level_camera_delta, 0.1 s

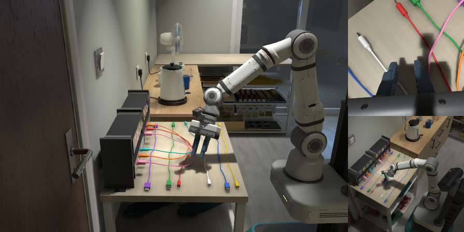R 86 558 1046, -29 87 -41, -82 0 57, 25. Base. Camera 624, 0 36 93, 100 1 0

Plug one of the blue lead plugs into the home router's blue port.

R533502462500481500500
